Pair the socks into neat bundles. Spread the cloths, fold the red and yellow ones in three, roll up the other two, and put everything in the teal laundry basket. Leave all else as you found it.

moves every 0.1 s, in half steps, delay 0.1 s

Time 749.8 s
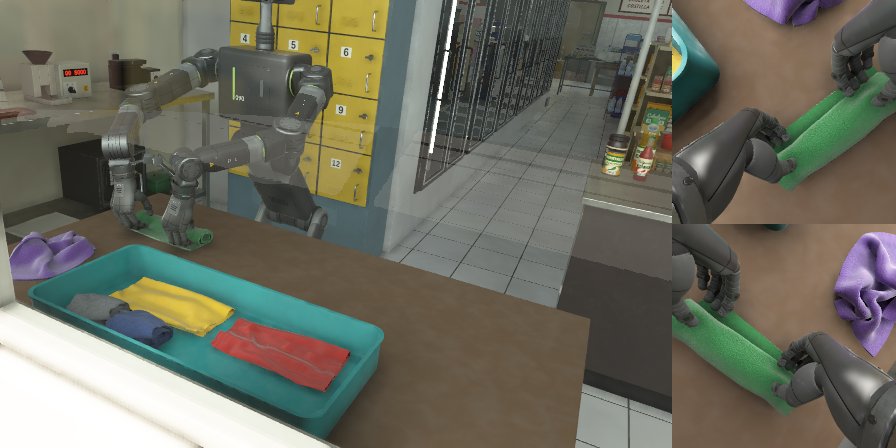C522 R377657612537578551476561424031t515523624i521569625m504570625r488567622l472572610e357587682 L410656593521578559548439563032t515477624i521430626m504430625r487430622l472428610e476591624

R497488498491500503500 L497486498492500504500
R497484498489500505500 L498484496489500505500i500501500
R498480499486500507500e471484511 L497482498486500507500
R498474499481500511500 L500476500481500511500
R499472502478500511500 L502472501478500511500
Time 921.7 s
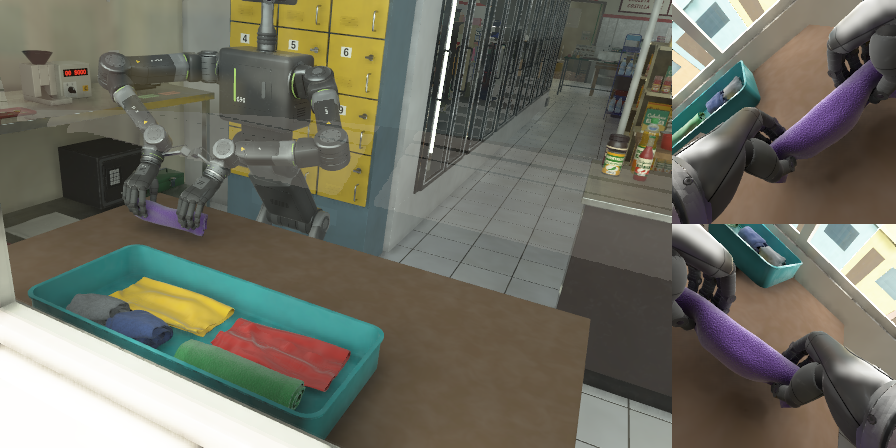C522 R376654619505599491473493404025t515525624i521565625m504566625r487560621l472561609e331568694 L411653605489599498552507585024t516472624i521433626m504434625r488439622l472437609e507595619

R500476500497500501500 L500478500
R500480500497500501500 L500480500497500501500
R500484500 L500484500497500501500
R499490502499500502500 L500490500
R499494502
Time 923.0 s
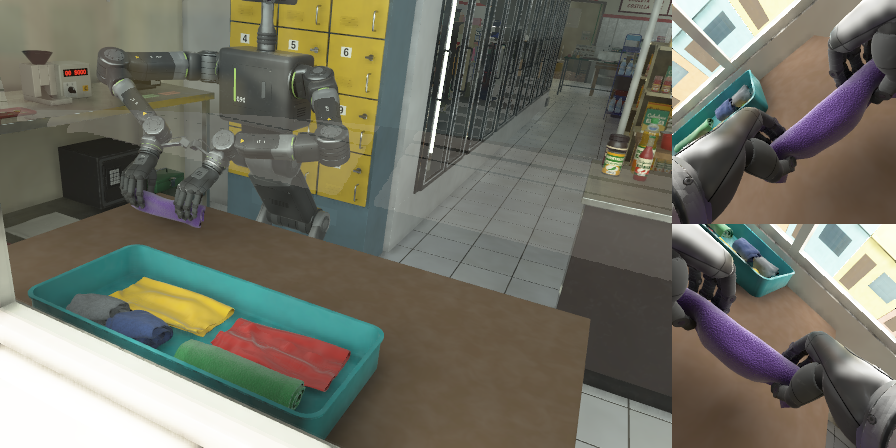C522 R375646617503599487473489404025t515525624i521564626m504566625r487560622l472561609e330564696 L409646603488599494552511585024t516472624i521433626m504434625r488439622l472437609e507592617

R479458478493504503500 L476456472493504503500
R479458478493504503500 L477456473493504503500
R479456478493504503500 L477456473493504503500
R480458479493504503500 L476458472493504503500
R482462480 L478462475493504503500e484478492
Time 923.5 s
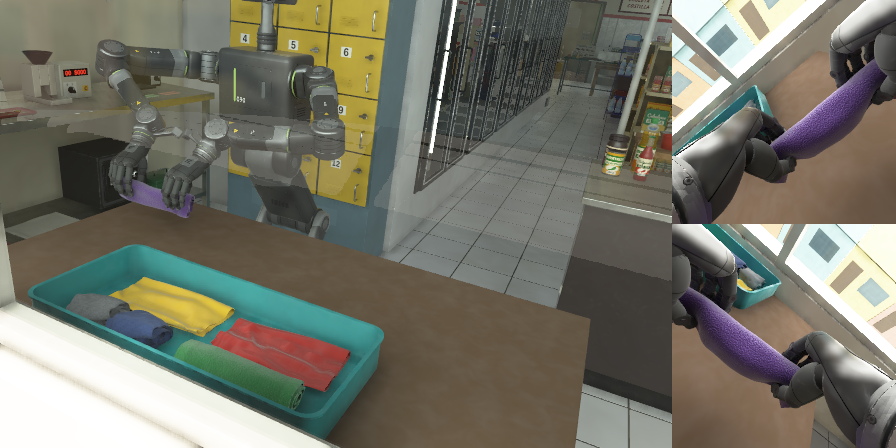C522 R369636611501598482470483406025t515525624i521564626m504566625r487560622l472561609e329558697 L403635595485598490555517582024t516472624i521433626m504434625r488439622l472437609e504587615

R484468484496502502500 L482466480493502503500
R488474489496502502500 L487472484
R493480493e501484498 L491480489496502502500
R497488498
hold
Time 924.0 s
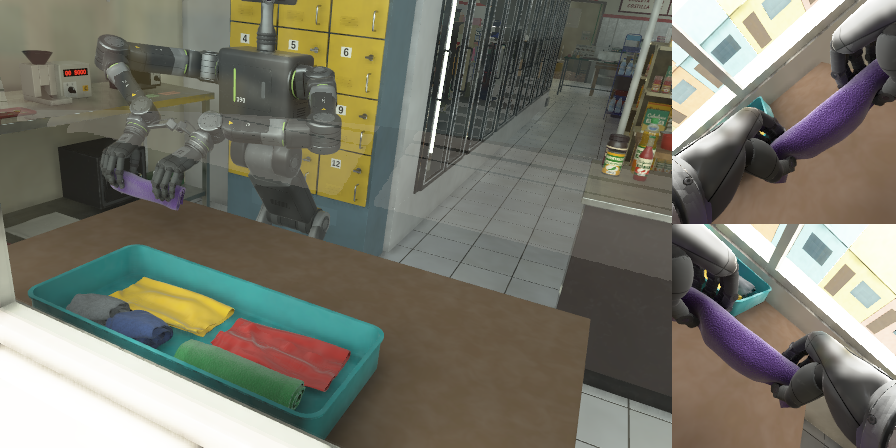C522 R365629607499598479469480407025t515525624i521564626m504566625r487560622l472561609e329555698 L399629590483598486556521580024t516472624i521433626m504434625r488439622l472437609e501583614

L502498501
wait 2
B501503500
L501498503 B502509500
B504516500
B506523500
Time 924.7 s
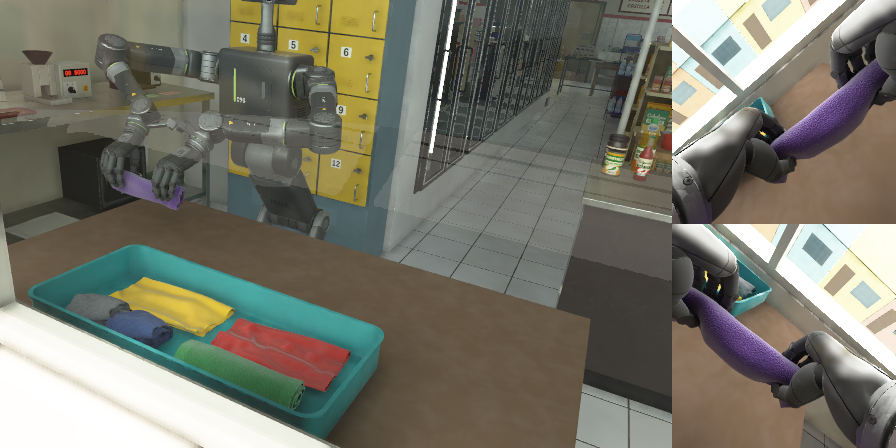C522 R366629607499598479469480407025t515525624i521564626m504566625r487560622l472561609e330554696 L399629589483598486556521580024t516472624i521433626m504434625r488439622l472437609e502583613

B508530500
B509536501
B511541501
B512546500
B513551500
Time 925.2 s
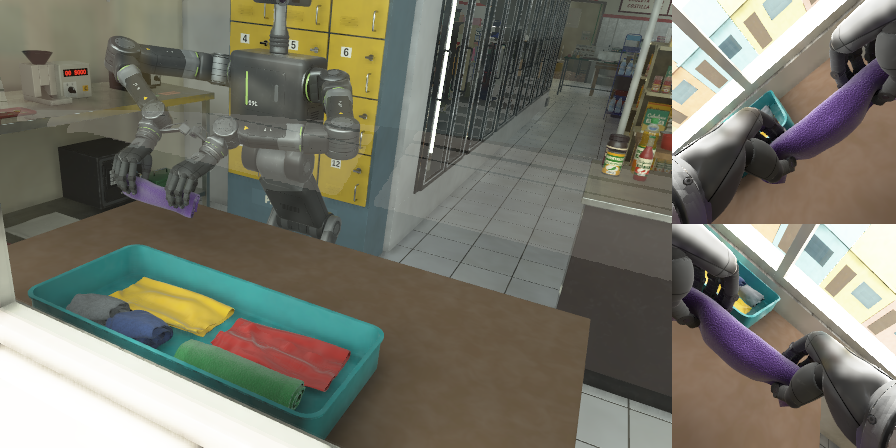C522 R379629595499598479469480407025t515525624i521564626m504566625r487560622l472561609e343554685 L413629578483598486556521580024t516472624i521433626m504434625r488439622l472437609e515583601

B514555500
B515559501
B516562501
B517566501
B518567500
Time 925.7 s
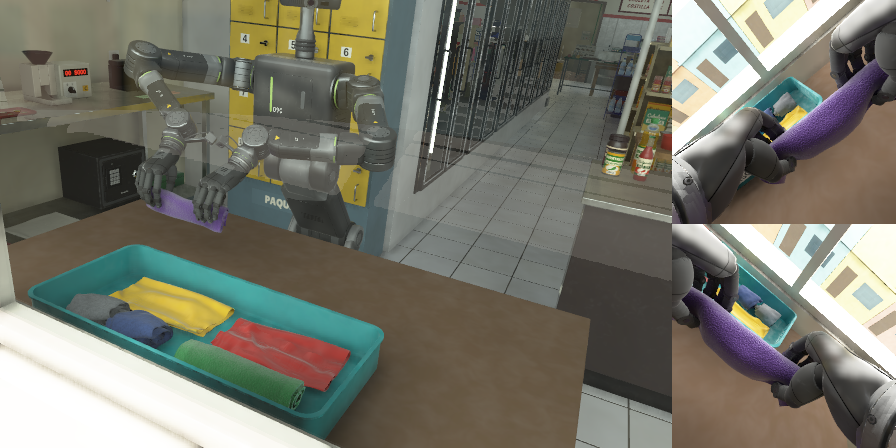C522 R402629574499598479469480407025t515525624i521564626m504566625r487560622l472561609e366554664 L436629557483598486556521580024t516472624i521433626m504434625r488439622l472437609e538583581

B518567500
B518569500
B517569501
B517569501
B518568500
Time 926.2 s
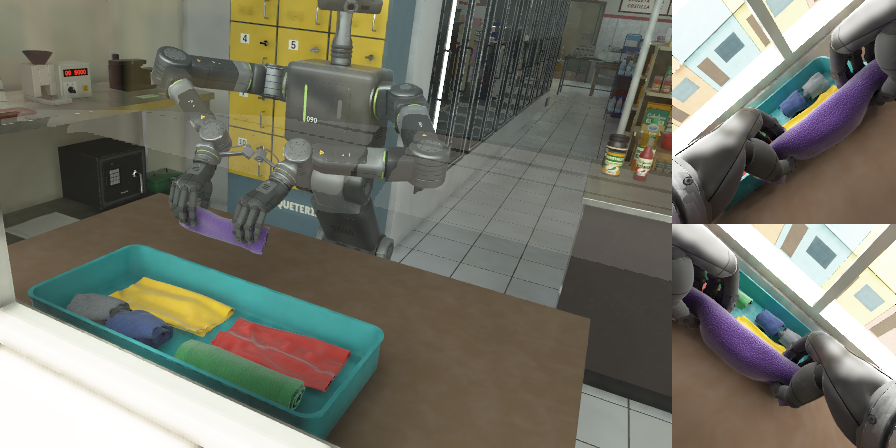C522 R430629549499598479469480407025t515525624i521564626m504566625r487560622l472561609e394554639 L464629532483598486556521580024t516472624i521433626m504434625r488439622l472437609e566583556

B517565500
B517563501
B515559501
B515556500
B513551500
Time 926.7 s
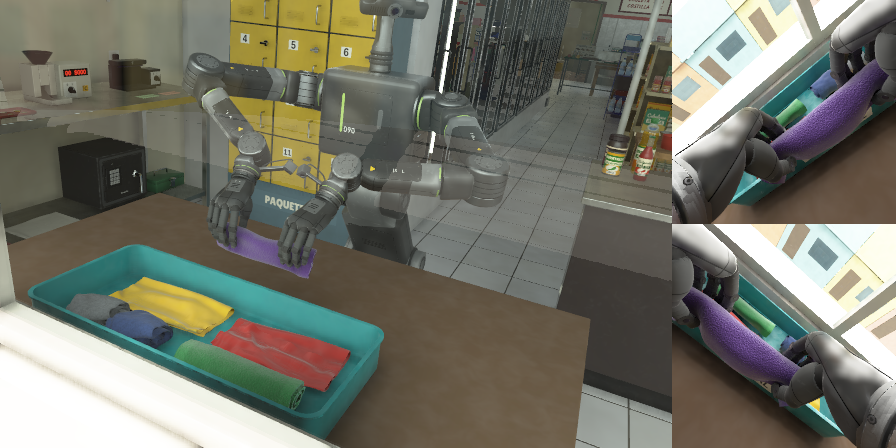C522 R458629525499598479470480407025t515525624i521564626m504566625r487560622l472561609e421554615 L491629508483598486556521580024t516472624i521433626m504434625r488439622l472437609e593583532

B512547500
B510542500
B509536500
B508530501
R498498503 B506523501
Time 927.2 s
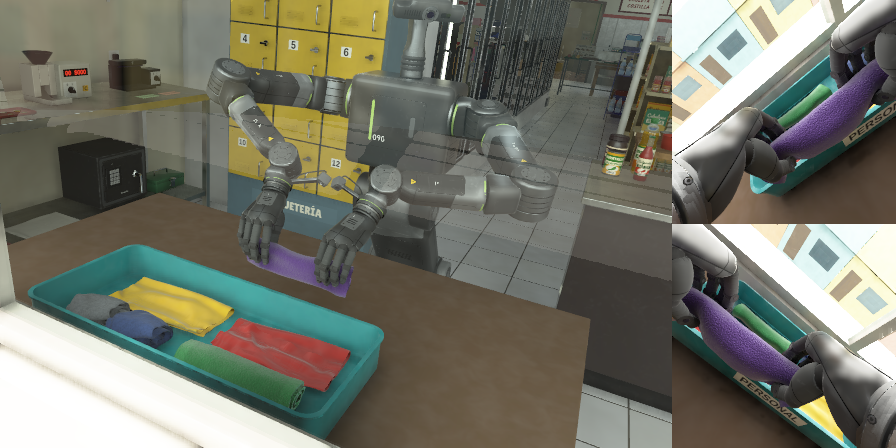C522 R476629508499598479470480407025t515525624i521564626m504566625r487560622l472561609e439554599 L510629492483598486556521580024t516472624i521433626m504434625r488439622l472437609e611583516

B505517500
B503510500
hold
hold
R498498503 L498496503
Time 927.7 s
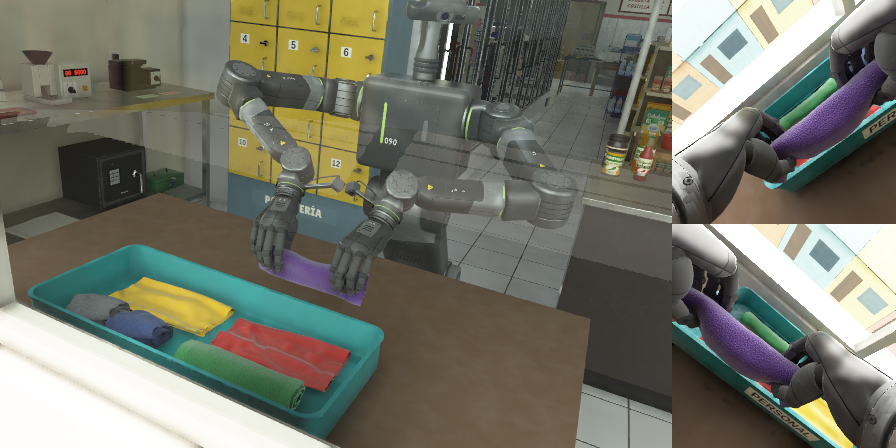C522 R482629503499598479470480407025t515525624i521564626m504566625r487560622l472561609e445554593 L516629486483598486556521580024t516472624i521433626m504434625r488439622l472437609e617583511

R494498491 L494498491
R489498478 L490500476
R481500463 L481502463
R476504457497502501500 L474502456
R473506458 L471504457497502501500
